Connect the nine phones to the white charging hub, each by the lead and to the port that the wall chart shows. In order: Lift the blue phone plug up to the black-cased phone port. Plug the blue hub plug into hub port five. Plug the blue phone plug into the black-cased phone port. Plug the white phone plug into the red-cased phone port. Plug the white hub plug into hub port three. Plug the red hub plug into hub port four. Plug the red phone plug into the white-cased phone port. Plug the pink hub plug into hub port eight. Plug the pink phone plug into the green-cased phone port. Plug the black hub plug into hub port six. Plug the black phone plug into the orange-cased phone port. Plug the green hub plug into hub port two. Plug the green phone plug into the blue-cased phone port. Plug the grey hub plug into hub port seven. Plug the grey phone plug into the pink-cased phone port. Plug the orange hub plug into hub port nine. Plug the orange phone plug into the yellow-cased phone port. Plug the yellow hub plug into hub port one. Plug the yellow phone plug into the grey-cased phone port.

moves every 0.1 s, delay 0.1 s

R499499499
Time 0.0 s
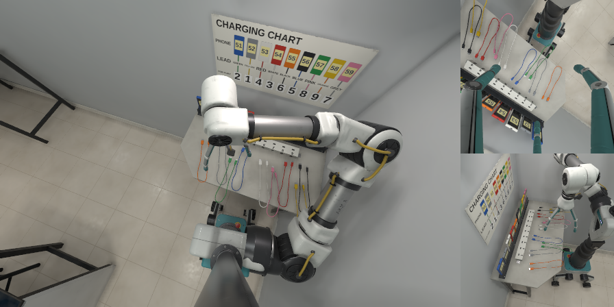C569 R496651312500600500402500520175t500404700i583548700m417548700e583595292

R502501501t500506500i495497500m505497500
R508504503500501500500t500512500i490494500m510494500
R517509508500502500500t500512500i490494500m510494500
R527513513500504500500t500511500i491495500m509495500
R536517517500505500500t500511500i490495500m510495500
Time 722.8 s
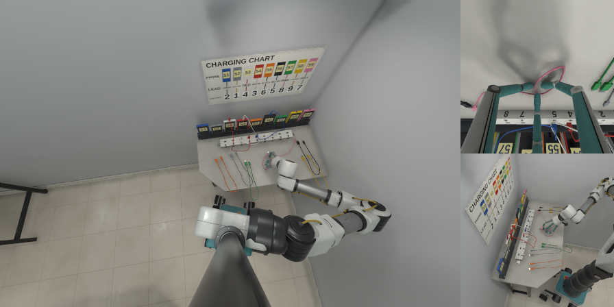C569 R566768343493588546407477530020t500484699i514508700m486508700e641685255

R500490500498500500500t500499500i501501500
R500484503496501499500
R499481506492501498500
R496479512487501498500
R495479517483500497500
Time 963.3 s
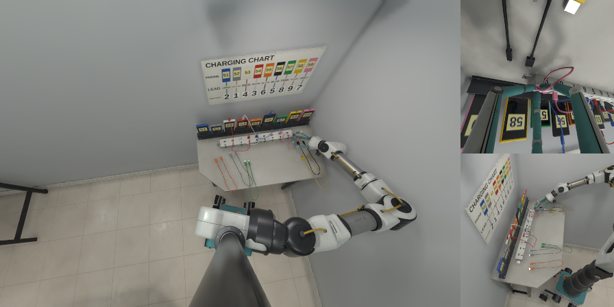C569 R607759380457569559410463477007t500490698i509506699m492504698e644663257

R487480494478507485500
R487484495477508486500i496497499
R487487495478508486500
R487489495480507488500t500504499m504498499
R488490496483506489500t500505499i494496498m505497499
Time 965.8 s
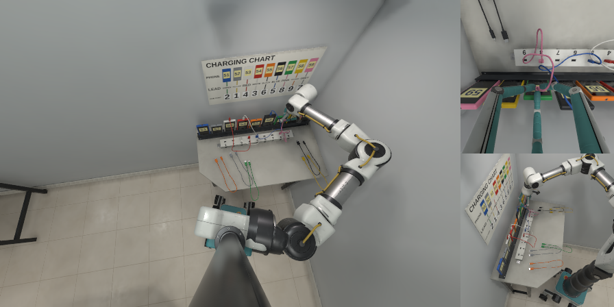C569 R586735399498599516407492535007t500490699i509506699m492504699e621644303

hold
hold
R499499499
R499499500
R498499504
R497498508e492498508
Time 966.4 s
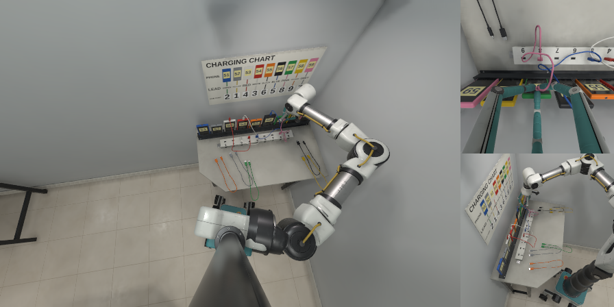C569 R586735399498598517407492535007t500490699i509506699m492504699e621644303

R497496510501500500500e493499507
R498494508502500500500t500503499e496498504
R499492506503500500500i496497499
R499492504505500501500m502499499
R498493503506500501500
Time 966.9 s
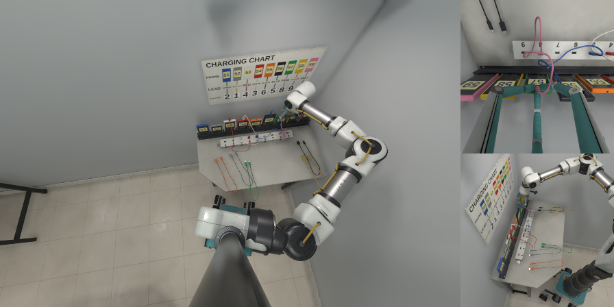C569 R585734403498598519407491535007t500490699i509506699m493504699e619643305

R498495503507500501500
R498495503508500501500
R499496503508500501500
R499497501509500502500
R499498500510500502500
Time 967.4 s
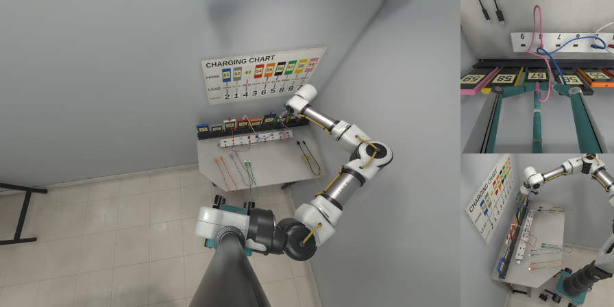C569 R585732406496595530407486534006t500490699i509507699m493504698e622643301

hold
R498498498
hold
hold
hold
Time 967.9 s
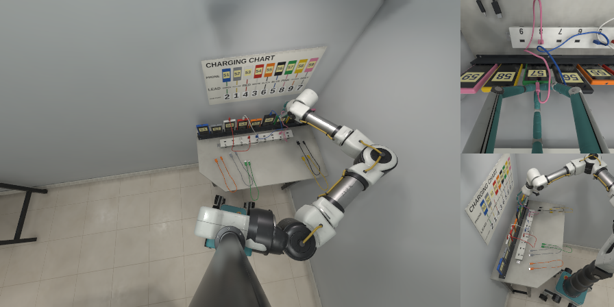C569 R585732406494593537407482532006t500490699i509506699m493504698e626645297

hold
R499498496m502499499
R500496493t500504499i495496498
R500491491m503498499
R500488493499500499500
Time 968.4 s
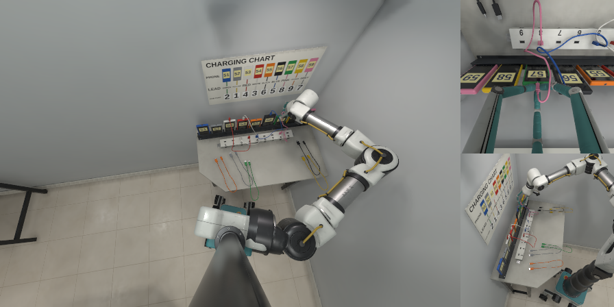C569 R585731405494593537407482532006t500491699i509507699m494504698e626645297

R499488501492500498500
R498492508484500497500
R496495514479500497500
R494498513479500497500t500505499i494495498m503498499e452495547
R495498508485500498500t500504499i495496498m502499500
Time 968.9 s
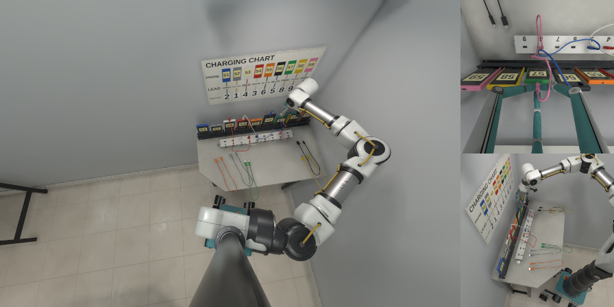C569 R585729406497599517407491535005t500491699i509507699m494503698e615641307

hold
Rt500505499i494495498
R500499498500500499500m503498499
hold
hold
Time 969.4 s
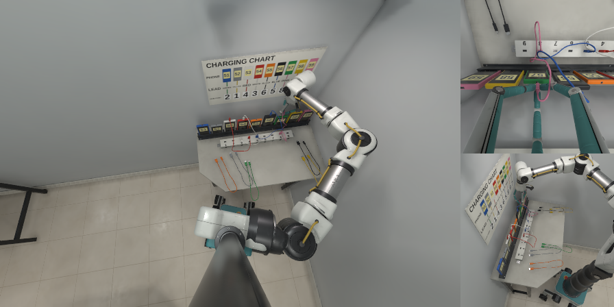C569 R585729407498599510407495536005t500491700i509507700m494503698e611641312

hold
R499498497504500501500
R500499495508500501500
R502499494511500502500
R501499494511500502500
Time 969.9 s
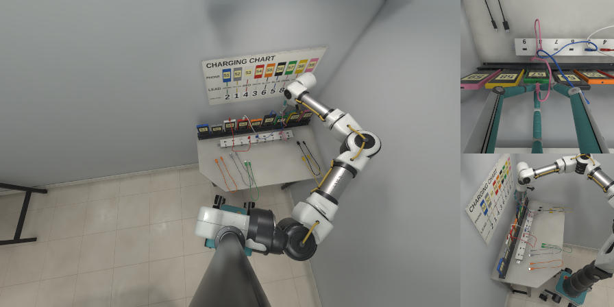C569 R585729406498599515407493535005t500491700i509507700m494503698e614641309

R500500496508500502500
R499501498
R498502500
hold
hold
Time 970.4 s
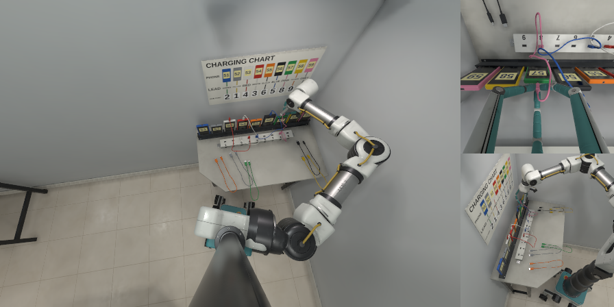C569 R585730406496597524407488534005t500491700i509507700m494503698e620642304

hold
hold
R499500498
R499502498
R499502499
R499502500
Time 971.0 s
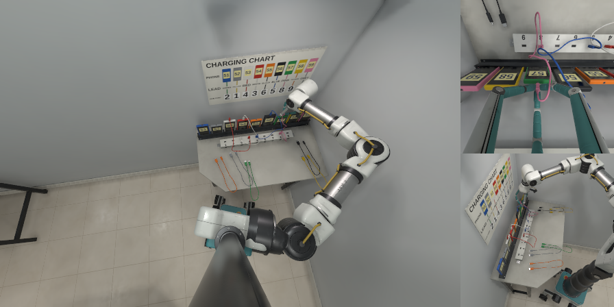C569 R585730406496597524407488534005t500491700i509507700m494503698e620642304

hold
hold
hold
R499499499
R499500499
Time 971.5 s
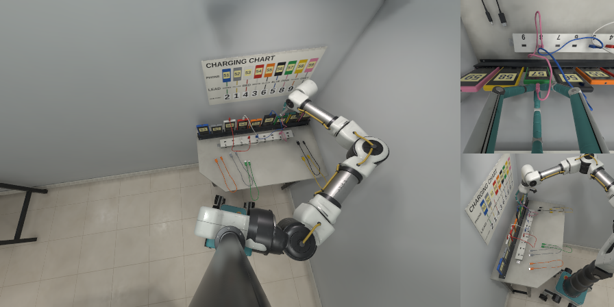C569 R585731407496597524407488534005t500491700i508507700m495503698e619643304

R499501499
R498502499
hold
hold
R499501499t500506498i493494497m504498498
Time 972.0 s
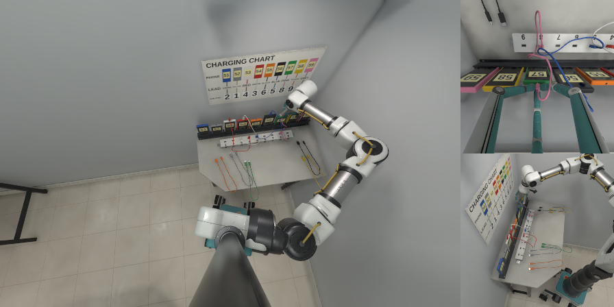C569 R585732407496597524407488534004t500491700i508507700m495503698e619643304

Rt500507498i492493497m505497498
Rm506497498
Rt500507497
Ri492493496
hold
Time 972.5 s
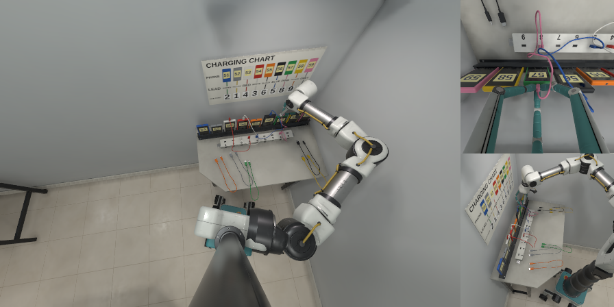C569 R585732407496597524407488534003t500492699i508507699m495503698e619643304

R499500500t500508498i491492496m506496498
R499500501497500499500i490492496m507496497
R498500503493500499500t500508497
R497500504491500498500i490491496
R497500504490500498500
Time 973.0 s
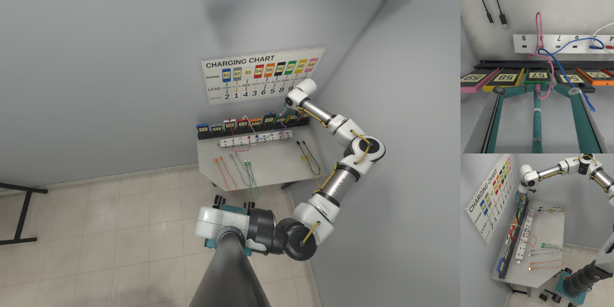C569 R585732408497598520407490535003t500492699i508508699m496502698e617643307

R497500504490500498500
R498500503491500499500
R498500502494500499500
hold
hold
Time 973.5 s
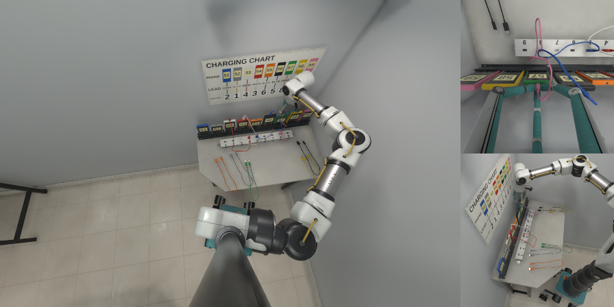C569 R585732408498600507407496536003t500492699i508507699m496502698e609644314

R499500498
hold
hold
Rt500511496i486489494m511494495
Rt500512496i485488494m512493495
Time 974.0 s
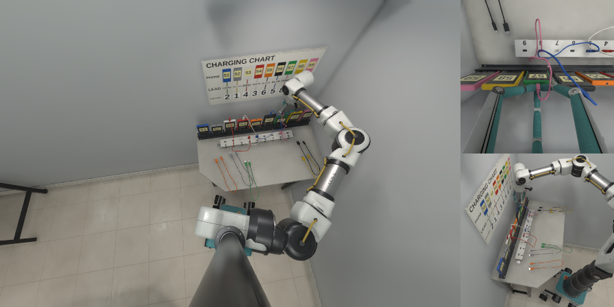C569 R585732408499600507407496536003t500492699i507507699m496502698e608644314

R499501498
R499502498t500512496i485488493
hold
R499503498e498500502
R499503499
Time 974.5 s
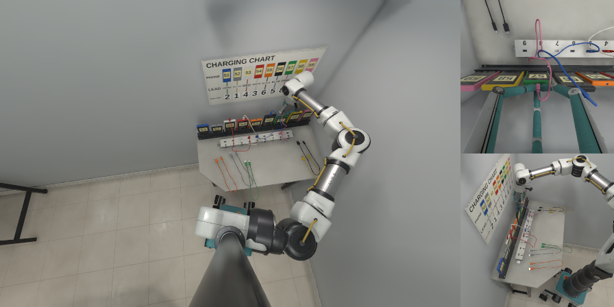C569 R585732408499600507407496536002t500492699i507507699m496502698e609644314

R499504499
hold
hold
R499503498
hold
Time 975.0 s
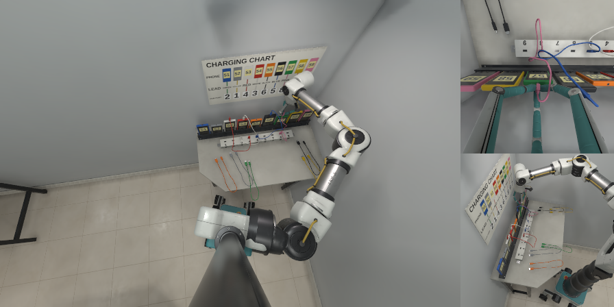C569 R586732408499600507407496536002t500492699i506508699m495502698e608643314

hold
hold
R499503498502500500500t500513495m513493494
R499503496505500501500i485487493
R499503495508500501500m514493494
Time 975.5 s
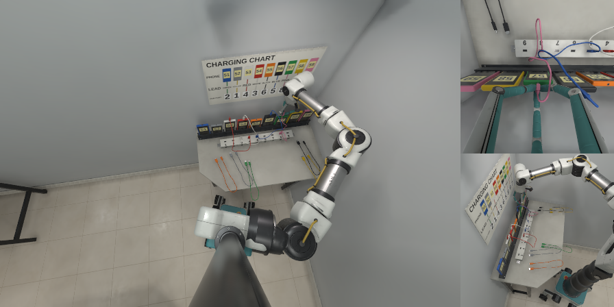C569 R586732408499600509407496536002t500492698i506508699m495502698e609643314

R500503494509500502500
R499503494508500501500
R499503495507500501500
R498504496507500501500
R499504496506500501500
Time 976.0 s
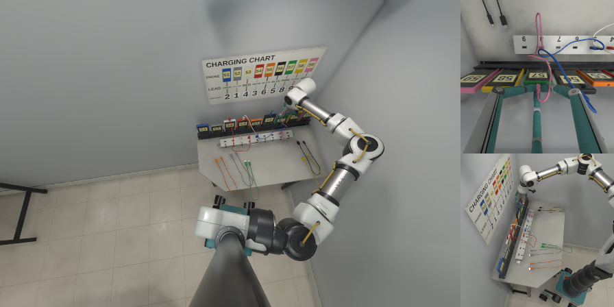C569 R586732407497598520407490535002t500493698i505508699m496502698e617642308

R499504496505500502500
R498504496504500501500
R498503497503500501500
R498503498
hold
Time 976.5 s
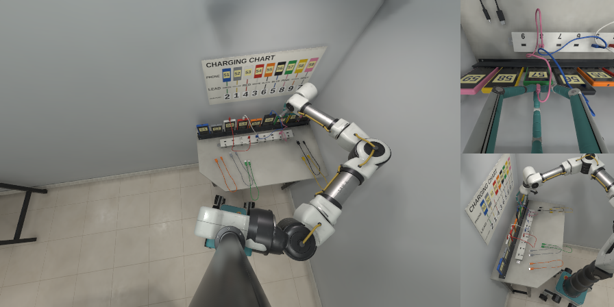C569 R586732407496596527407486534002t500493698i505508699m495502698e621643303

hold
R498502499t500511497i489488495m511495496
R498501499t500509497i491489495m509496496
R498500499t500508498i492490496m508497497
R498500500t500507498i493491497m507497498
Ri494491497m506498498
Rt500507498
Rt500506498i494492497m505498498
R498500499i495492497
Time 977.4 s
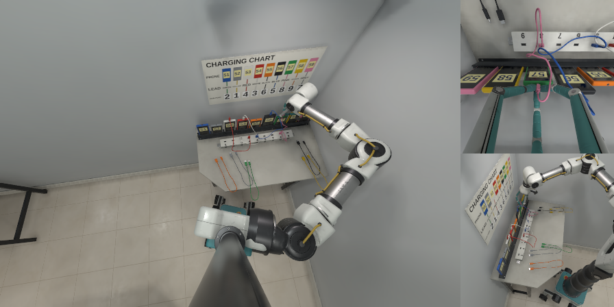C569 R586732407496596527407486534003t500492699i506508699m495502698e621643303

hold
hold
R499499499
hold
hold
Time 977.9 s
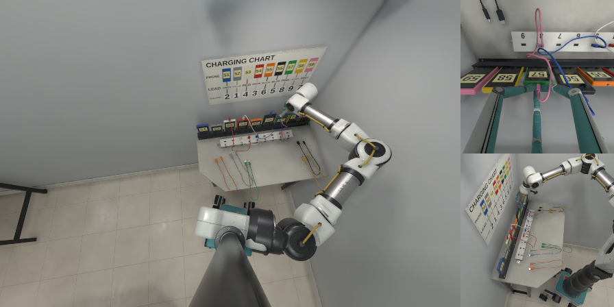C569 R586732407496596527407486534003t500492699i506508699m495502698e621643303

hold
R499499499
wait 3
Rt500505499i495492498m504499499
Rt500501499i499495498m501501499
R498500500t500495500i505498500m494504501
Rt500492500i508500500m491506501
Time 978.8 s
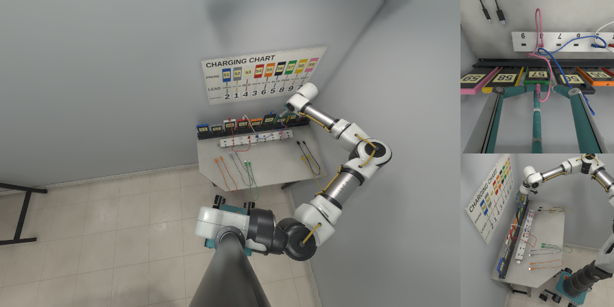C569 R586732406495596527407486534004t500491699i506508699m494502698e621643302

Rt500492501i508501501
Ri506502501
Rt500499500i502501500
hold
Ri499500500
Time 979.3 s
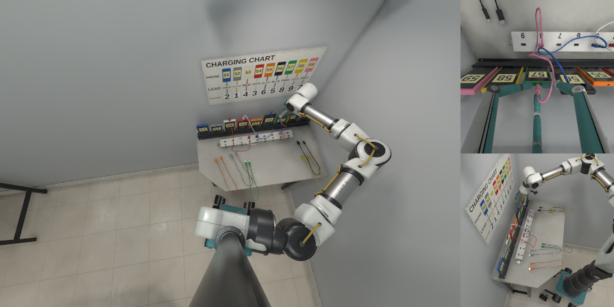C569 R585733407495596527407486534022t500482700i516509700m485508699e621643302

hold
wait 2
R498498499498505500500
R498498499497511500500
R497497500495518500500
R497498500494522500500
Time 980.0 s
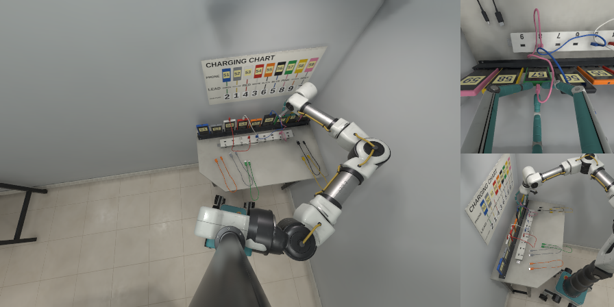C569 R585732407497597525410487541022t500483699i515509700m485508699e619643304

R497497500493524500500
R496496500493524500500
R497494500493523500500e482494514
R498491499493521501500t500502500i497498500m502499500
R499488499494517501500t500504499i494496498m505497498
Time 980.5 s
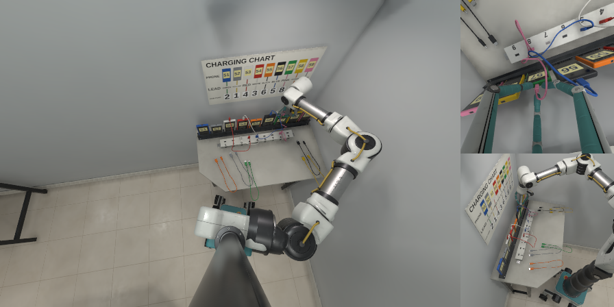C569 R585732406503599516427491568022t500483699i515509700m485508699e614641309

R499487499495512502500t500515495i480488492m519489492
R499488500496506501500t500501500i498498500m502499500
R499490500t500505499i494496498m506497499
Rt500504499i495498499m505498499
R498495499500500500500t500497501i506504502m494503502
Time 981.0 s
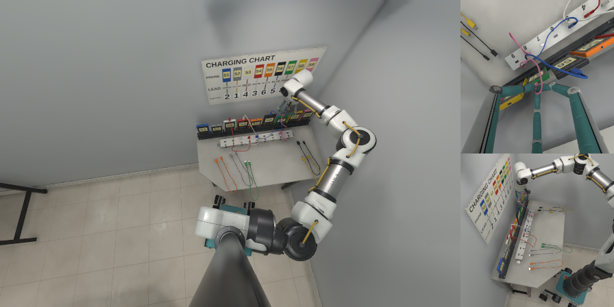C569 R585727406504600508440496580001t500491698i505502697m495503697e609639312

Rt500494502i509506503m492505503
Rt500494502i509506503m491505503
Rt500498501i503502501m498501501
Rt500501500
Ri499499500
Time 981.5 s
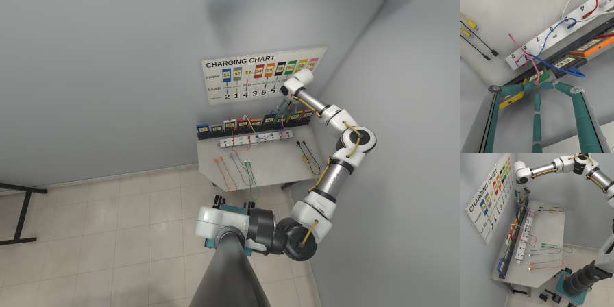C569 R585727406503600508440495580018t500485700i513508700m486508700e609639312

hold
hold
hold
hold
hold
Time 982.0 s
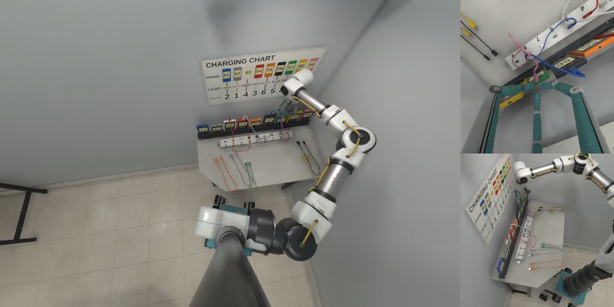C569 R585727406503600508440495580016t500486700i512507700m488507700e609639312

hold
hold
hold
hold
hold
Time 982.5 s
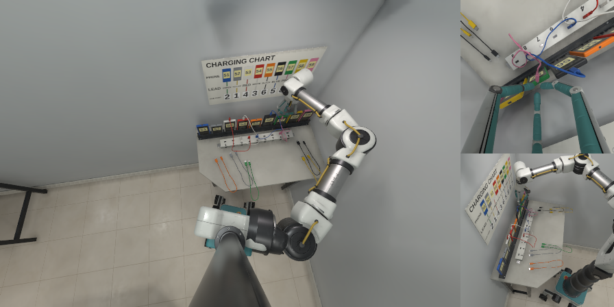C569 R585727406503600508440496580016t500486700i512507700m488507700e609639312

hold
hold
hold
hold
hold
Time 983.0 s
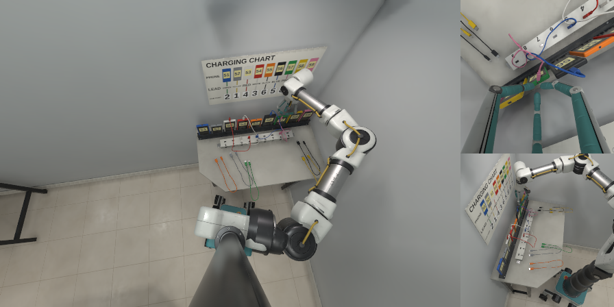C569 R585727406503600508440496580016t500486700i512507700m488507700e609639312

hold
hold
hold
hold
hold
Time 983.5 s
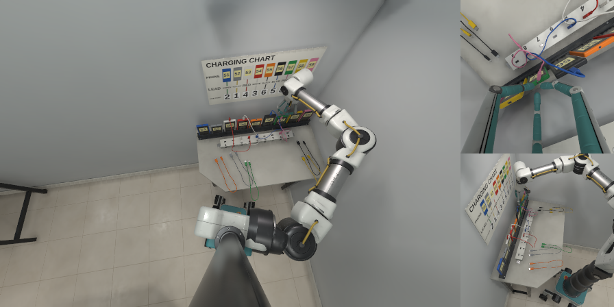C569 R585727406503600508440495580016t500486700i512507700m488507700e609639312

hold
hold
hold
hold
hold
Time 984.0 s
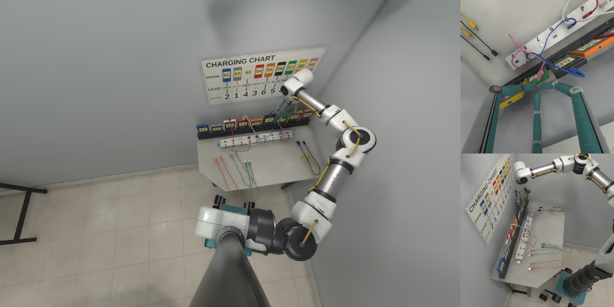C569 R585727406503600508440495580016t500486700i512507700m488507700e609639312

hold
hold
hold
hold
R499498498
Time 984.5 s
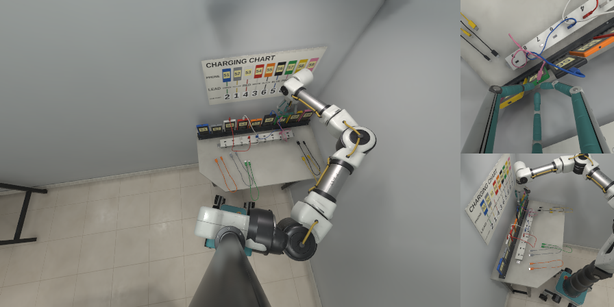C569 R585727406503600508440495580016t500486700i512507700m488507700e609639312

R498494497502500498500t500494500i505503500m495503500
R496488495504499497500t500489500i510506500m491506500
R494482492507498495500t500489500m491505500
R492478488509497494500
R489479485511496492500
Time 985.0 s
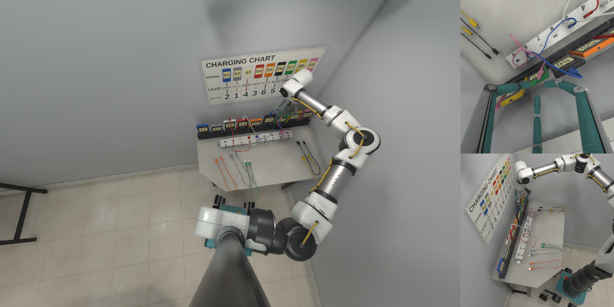C569 R585724405506599512439494579035t500476700i521512700m480512700e611637310

R485482481511496491500e514485483
R482486479511496489500e511486485
R480488477511496489500e508487488
R480492477510496489500e506491491
R481496478510496489500e504495494
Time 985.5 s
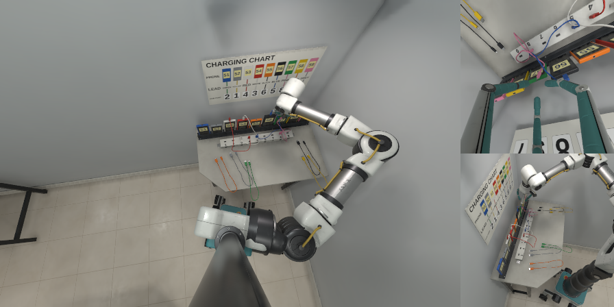C569 R580717399519594529433491574039t500474700i522513700m478513700e617630303

R483502480508497489500e500498499
R484508482507497489500
R485511483506497490500
R487513484506497490500
R491513490505497493500
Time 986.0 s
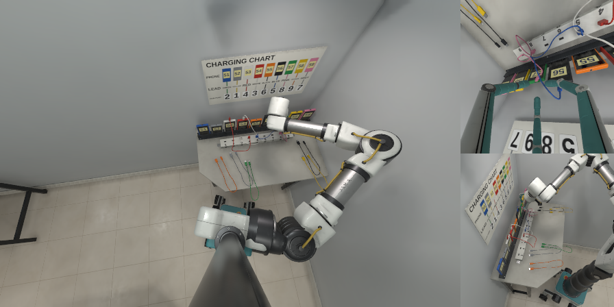C569 R574717392532585541428493569039t500474700i522513700m478513700e617629303

R496512496503498495500
R500510501
R502509502
hold
hold
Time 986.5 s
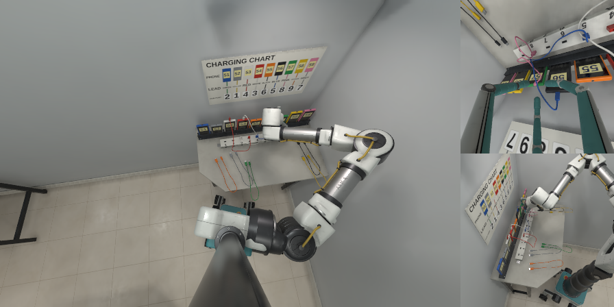C569 R573722390536581546426495567039t500474700i522513700m478513700e616632305

hold
hold
R499502501501501500500
R500505503
R501508504502502499500
R502509504502502499500
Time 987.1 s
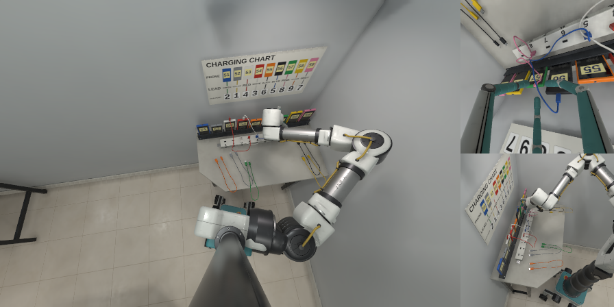C569 R574724391537581546427494568039t500474700i522513700m478513700e615633306

R502510504502503499500
R502510504503503500500
R502509504504503499500e499507503
R502510503505504498500
R501509503506504497500
